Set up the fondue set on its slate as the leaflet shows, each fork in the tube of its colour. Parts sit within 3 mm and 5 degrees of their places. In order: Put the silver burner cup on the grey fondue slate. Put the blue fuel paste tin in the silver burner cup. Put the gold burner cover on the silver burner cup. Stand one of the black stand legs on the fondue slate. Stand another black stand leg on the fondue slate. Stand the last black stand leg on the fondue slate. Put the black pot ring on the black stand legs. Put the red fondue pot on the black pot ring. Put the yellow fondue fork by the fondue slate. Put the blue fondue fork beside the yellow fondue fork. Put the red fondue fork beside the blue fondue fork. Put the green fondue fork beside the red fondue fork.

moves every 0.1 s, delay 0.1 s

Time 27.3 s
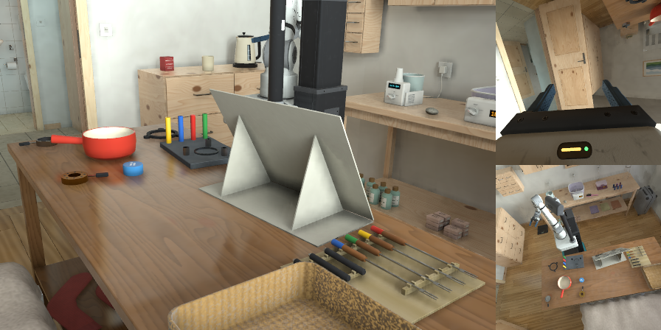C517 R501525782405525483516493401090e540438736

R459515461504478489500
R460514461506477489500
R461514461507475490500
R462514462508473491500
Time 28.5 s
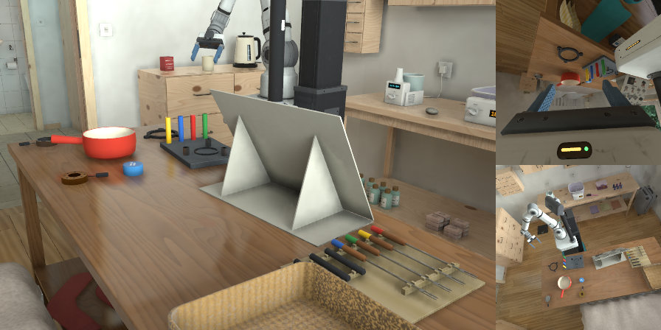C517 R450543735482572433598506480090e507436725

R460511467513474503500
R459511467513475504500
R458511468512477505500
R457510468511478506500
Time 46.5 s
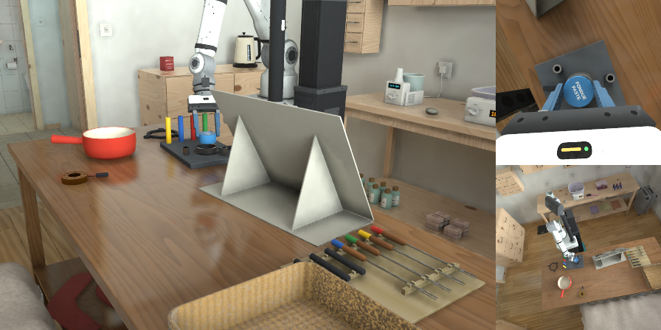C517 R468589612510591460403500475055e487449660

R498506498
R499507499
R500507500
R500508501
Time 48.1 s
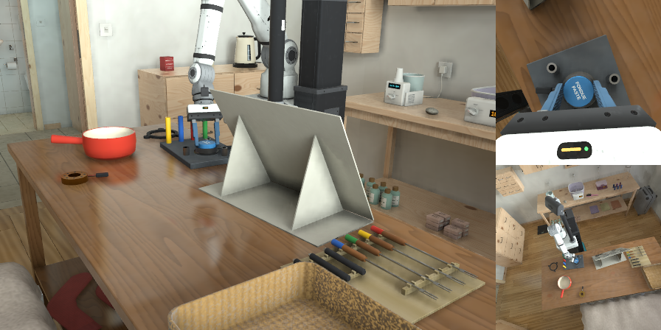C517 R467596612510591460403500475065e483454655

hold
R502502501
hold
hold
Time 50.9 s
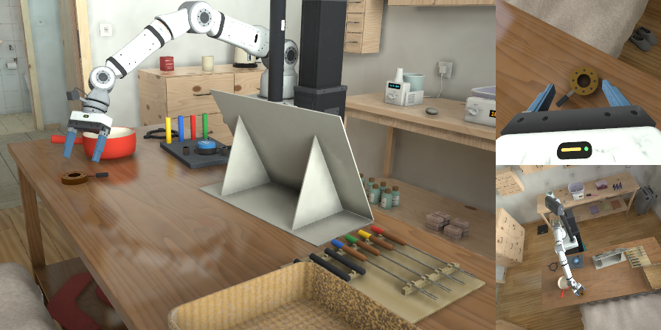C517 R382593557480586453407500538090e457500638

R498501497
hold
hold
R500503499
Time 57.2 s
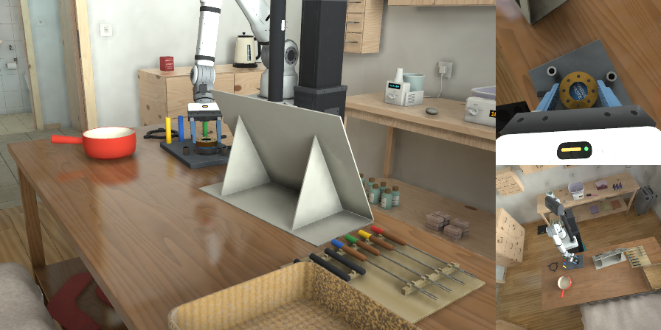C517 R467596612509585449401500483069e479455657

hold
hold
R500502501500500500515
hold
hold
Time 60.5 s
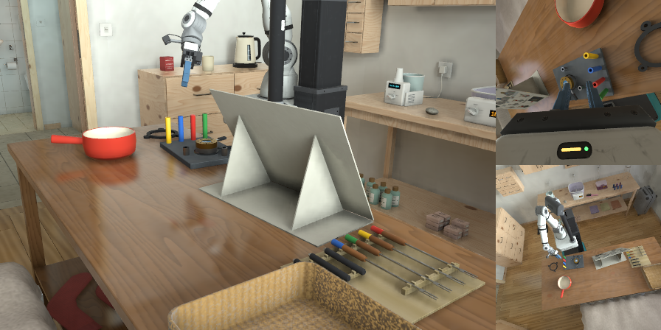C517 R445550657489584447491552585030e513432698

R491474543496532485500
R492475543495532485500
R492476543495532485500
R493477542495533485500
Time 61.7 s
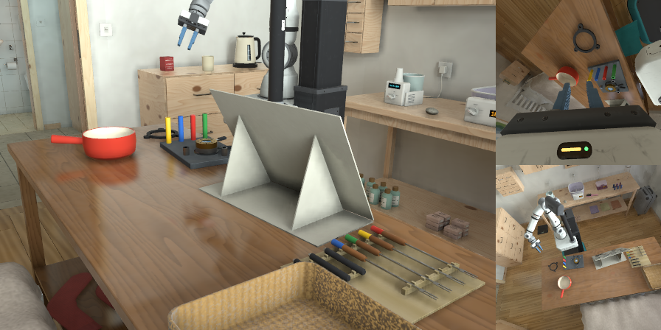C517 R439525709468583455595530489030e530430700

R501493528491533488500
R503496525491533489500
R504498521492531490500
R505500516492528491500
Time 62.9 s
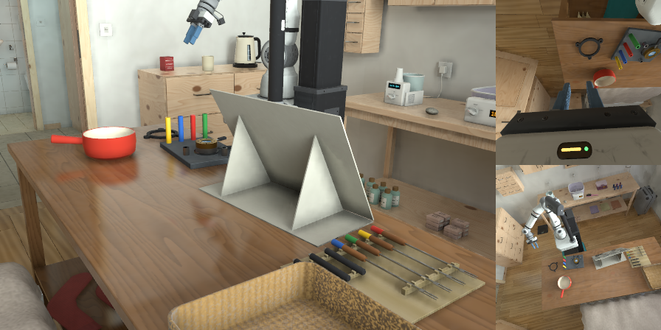C517 R441523724458584465565500424030e533430698

B496500502
B491500504
B486500506
B481500510
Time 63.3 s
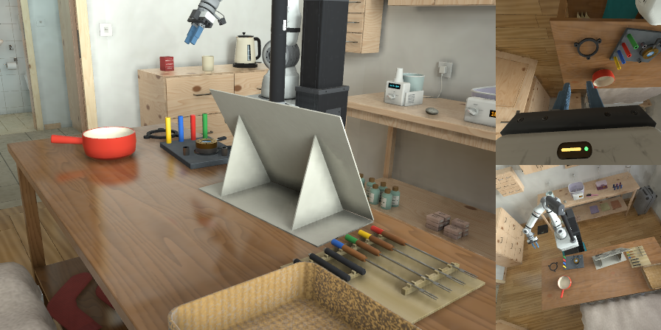C517 R444524721459584464565500424030e536430695

B477500514
B473500517
B468500519
B464499522
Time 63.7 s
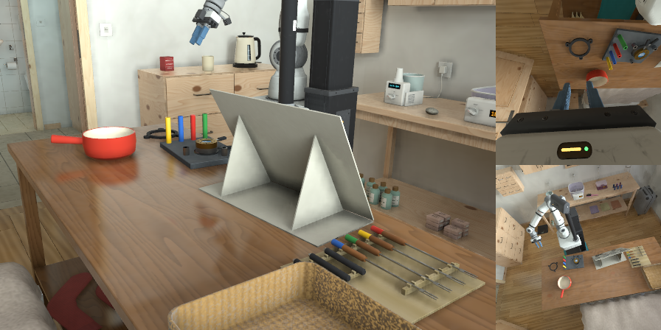C517 R451524710459584463567500426030e543430686

B460499524
R500500499 B456499525
B453499527
B451498530
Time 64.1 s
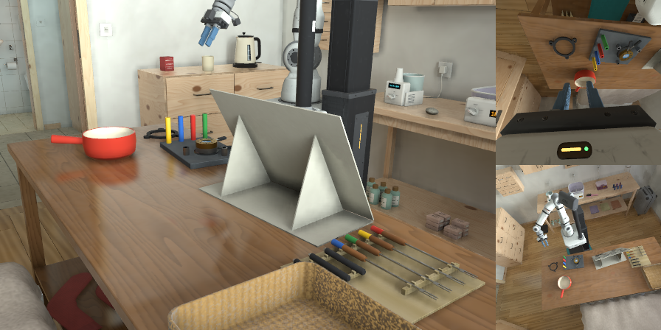C517 R462523692461584462570500429030e556430673

B448498531
B446498531
B445497533
B444497534
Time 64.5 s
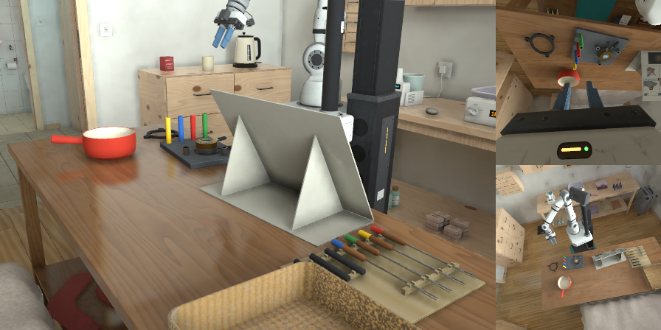C517 R476523673463584460574500433030e568430660

B443497532
B442496531
B441496531
B442496529
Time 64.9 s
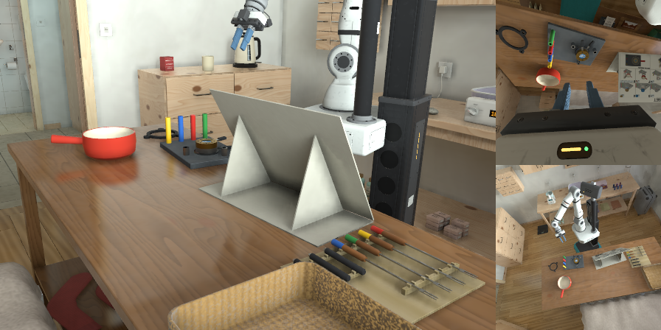C517 R496524646467584457580500439030e591430640

B443496526
B444496524
B446496522
B448496519
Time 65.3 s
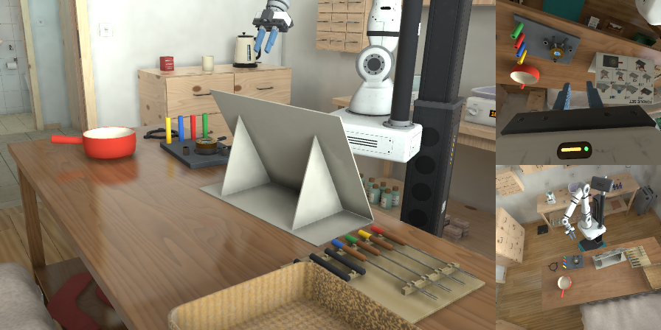C517 R515523624470584454584500446030e611430625

B450496517
R500500501 B453496514
B457497512
B460497510
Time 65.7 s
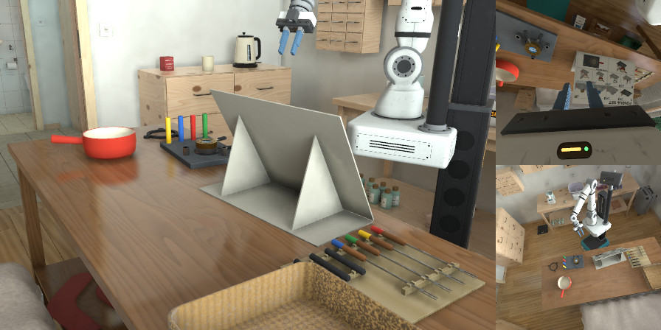C517 R532523607473584453587500451030e628430614

B463496508
B467496507
B471497505
B475496502
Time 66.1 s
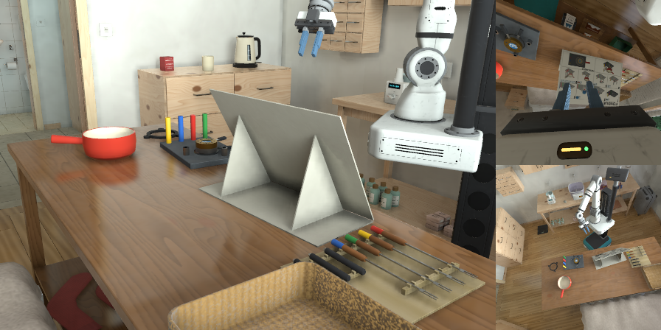C517 R545523596475584452589500454030e640430607

B479496500
B484496499
B488496499
hold
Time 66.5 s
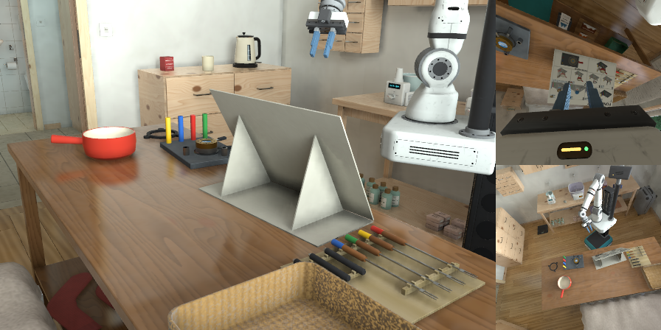C517 R551523592475584451589500455030e646430603

hold
hold
B500500501
B502500505
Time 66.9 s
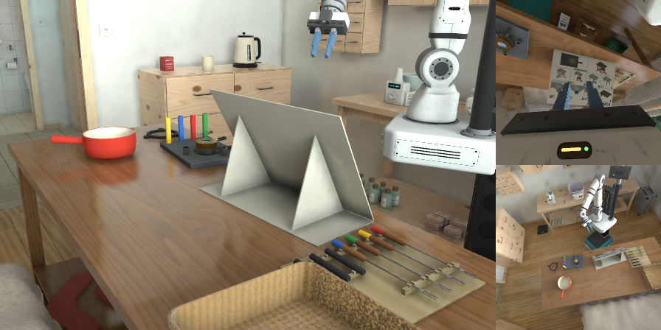C517 R551523592475584451589500455030e646430603

B504500514
B506500527
R500500499 B509501542
B513501556
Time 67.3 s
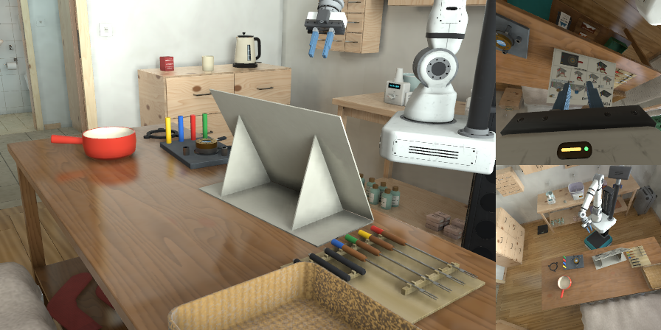C517 R549523589477584450591500458030e643430604

B516501568
B518502581
B521503594
R500500499 B524504604
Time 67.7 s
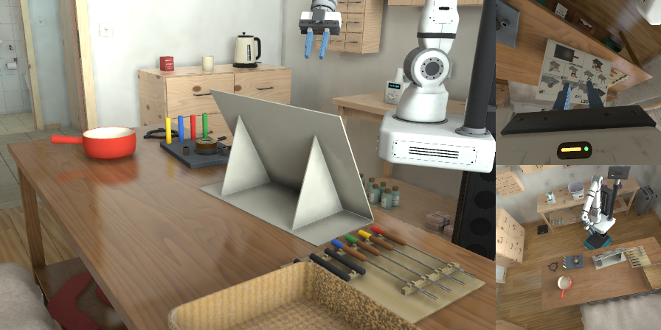C517 R545523580483584448595500469030e638430605

B526504611
R501500500500499500500 B527504618
B529506622
B528506622
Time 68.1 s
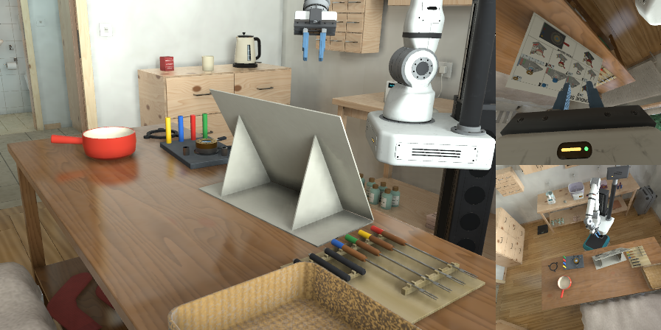C517 R541523557496584446600500494030e624430605

R499500499 B526505623
B527508620
B528511609
B523506595
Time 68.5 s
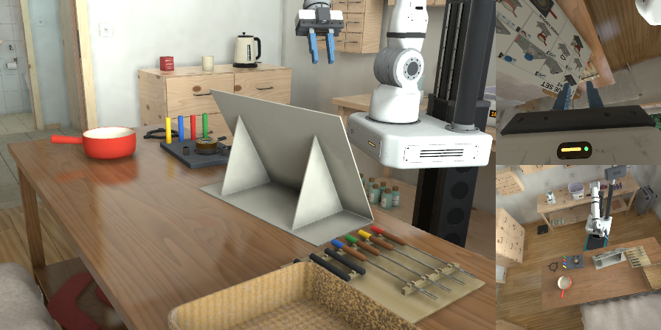C517 R544524530512584447598500522030e612430601

R504497508 B522507591
B525514571
B521509554
R499499503500501500500 B516505543
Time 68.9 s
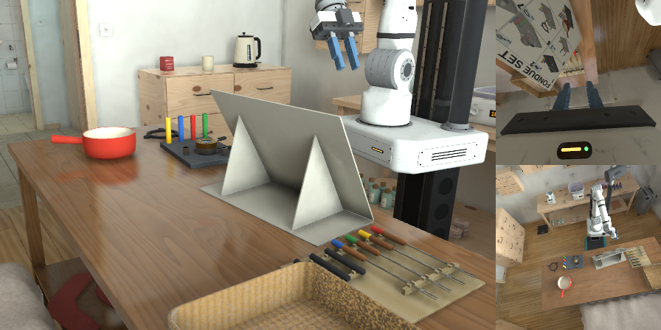C517 R555525510525584452589499545030e603430595

B514508539
R500502495 B509509534
B505508531
B504508527
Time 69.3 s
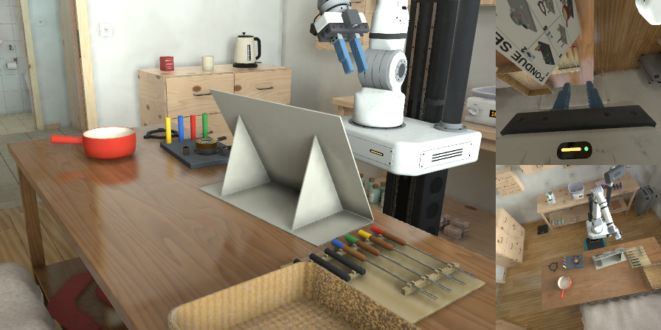C517 R559523505529584454585500553030e598430592

R500500500 B502509518
R498502497
hold
hold
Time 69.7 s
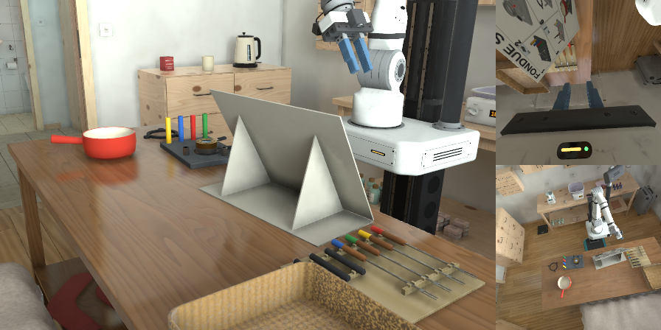C517 R560523504530584454584500555030e598430592

hold
hold
hold
hold
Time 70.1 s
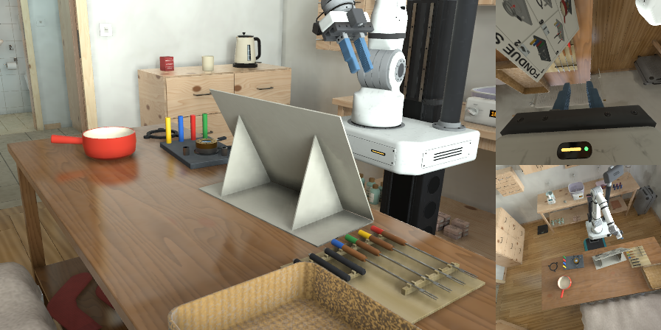C517 R560524504530584454584500555030e598430592

R500500500
hold
hold
R498500494 B500500500
R496501486
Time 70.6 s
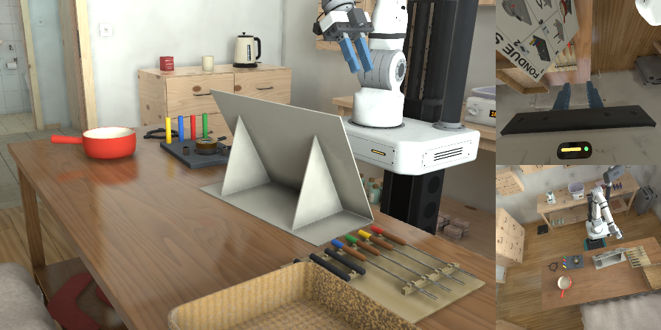C517 R560523503530584454584500555030e597430591

R491503474
R487503464499500500500
R483504455
R480506450499499501500
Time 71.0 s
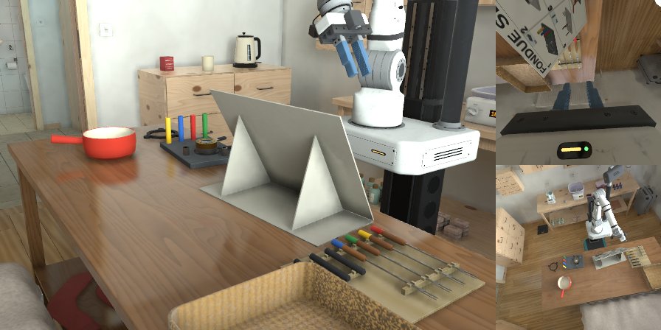C517 R555525489530584454584500555030e588431579

R478508449
R477510450499500500500
R476514452
R475518453500500499500
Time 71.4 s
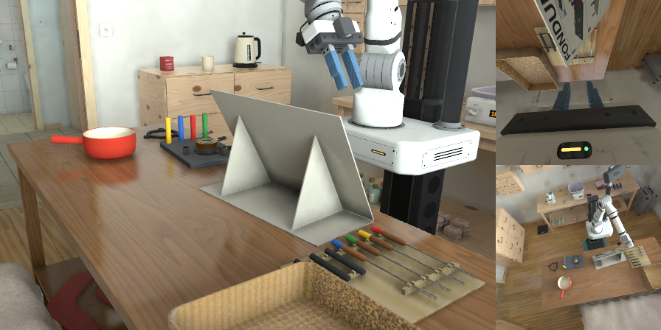C517 R546529470530584454583501556030e578434565

R475522455
R475527458500500500500
R476532462500500500500
R477536465500499500500
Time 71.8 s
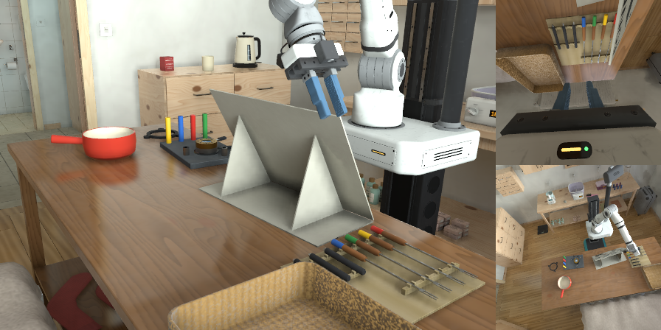C517 R534541449531584456582499557030e563448542

R480541470
R483545474
R486549479
R489552484
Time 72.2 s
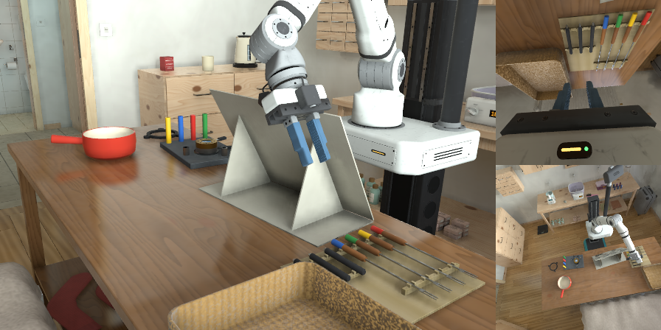C517 R526561437532584456582499557030e553462528

R494554489
R498553493500501501500
R501549496
R502542499
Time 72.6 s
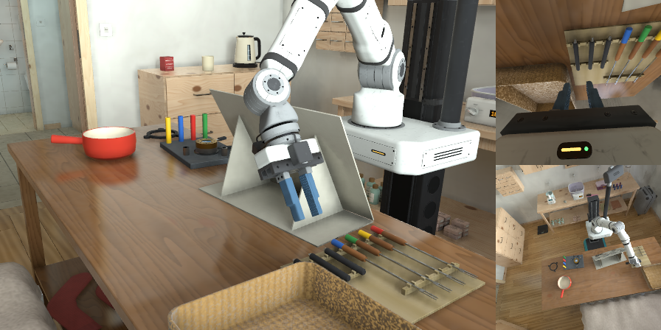C517 R525583434531584456582499557030e548475519

R502530501
R501518501
R501508501
hold
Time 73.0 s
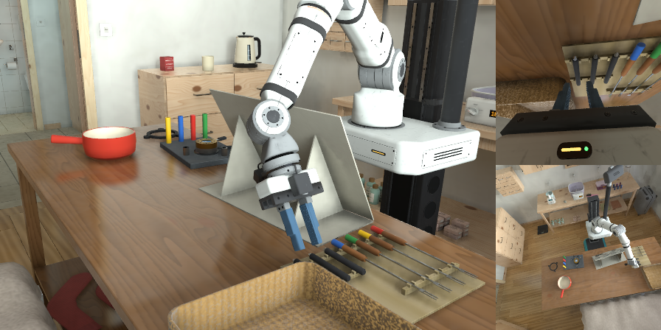C517 R526592434531584456582499557030e547480516

hold
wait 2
R501503498
R503508496499500500500
R504515493
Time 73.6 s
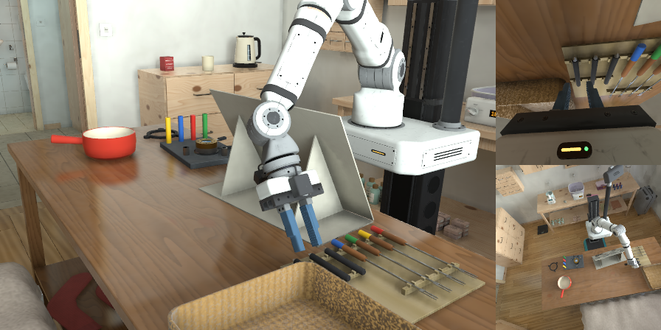C517 R526593433531584456582500557030e546481515

R504519493
R504519494
R503516496
R502512497
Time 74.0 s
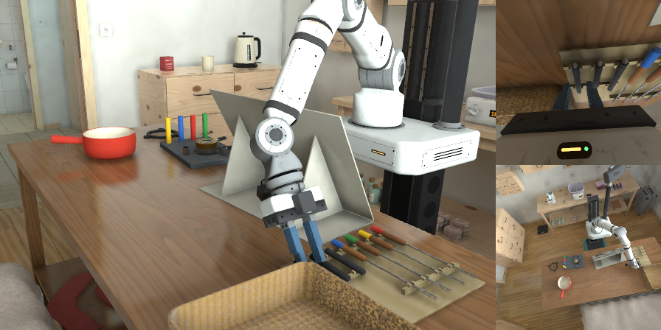C517 R528601431531584455582500557030e546487512

R501509498
R500504499
hold
hold
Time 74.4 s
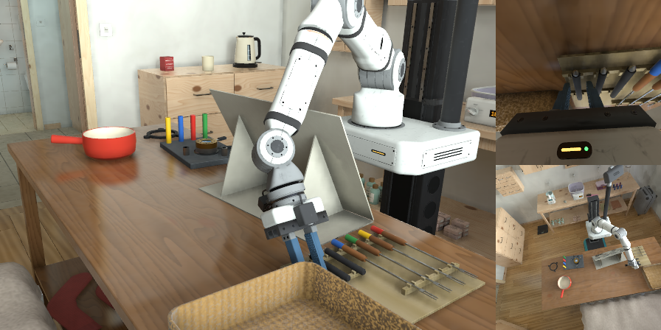C517 R528604430531584455582500557030e546489511

R500500501500500500470
hold
hold
hold
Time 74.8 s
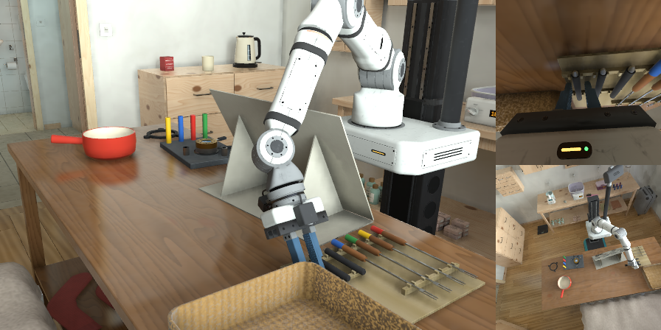C517 R528604430531584455582500557014e546489511

hold
hold
R500498500
R500495499
R500488499499500501500
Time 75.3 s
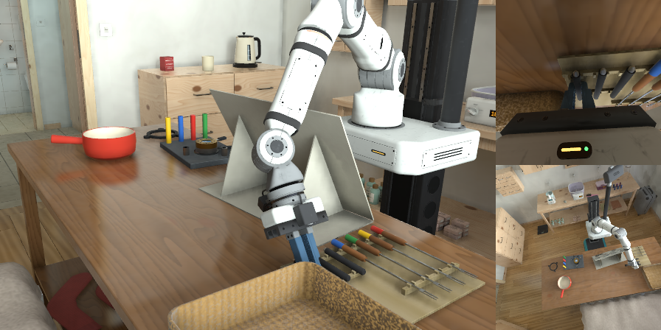C517 R528604430531584455582500557011e546489511

R499480500499499503500
R496469502498497506500
R492460504496495509500
R488453508495494513500
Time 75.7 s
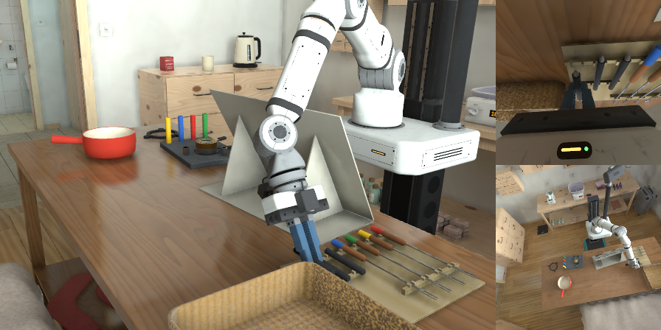C517 R527594430527584454580507559011e549479516

R484450513494493516500
R482450518495493517500
R479453523496495518500
R478456527496497518500
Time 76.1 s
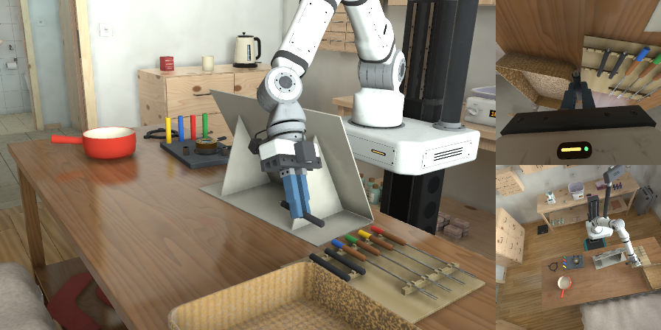C517 R519573436512585449570530565011e554462528

R477459531497498517500
R475463535499499516500
R473467538499500516500
R473470541500501515500
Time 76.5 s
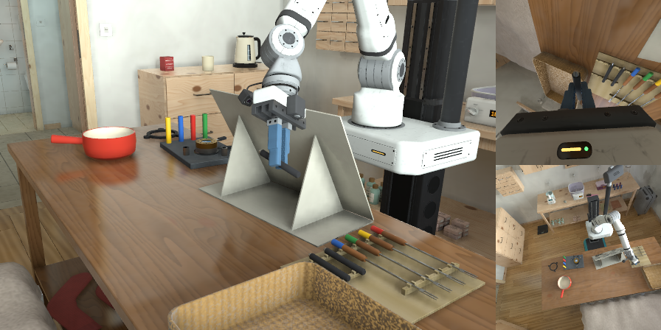C517 R509556450492583445558549565011e560448543

R473473544501502515500
R472476545501503515500
R471479546501503514500
R471481548502504513500
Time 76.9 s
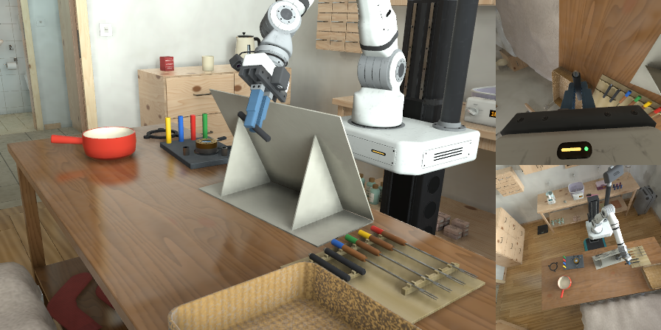C517 R499546467474580446548559564011e564442553

R471484549503505513500
R472487550504505513500
R472489551505506512500
R471491552505506512500
